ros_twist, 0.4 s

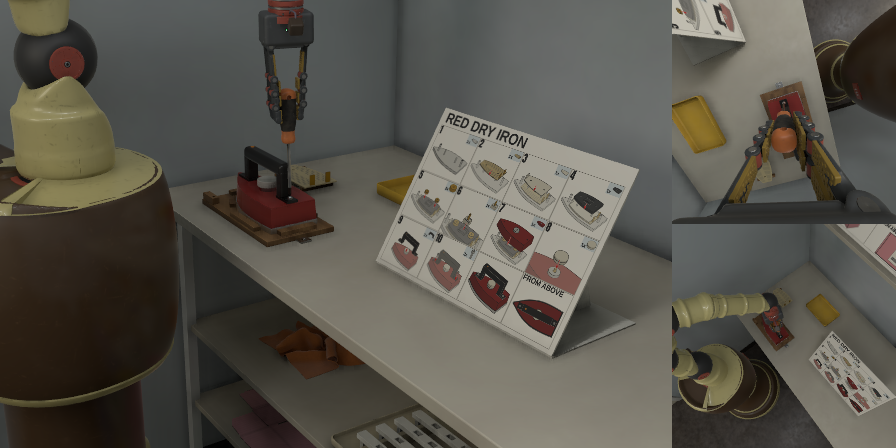R 438 -86 244, 0 -1 -100, -91 42 -1, 31. Base. Camera -667 -1412 701, 63 68 -37, 74 -68 1

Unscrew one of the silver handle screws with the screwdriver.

twist: {linear: {x: 0.007, y: -0.009, z: 0.000}, angular: {x: 0.01, y: -0.01, z: -2.22}}
gripper: {position: 0.022}
cmd_vel: {linear: {x: 0.000, y: 0.000}, angular: {z: 0.000}}
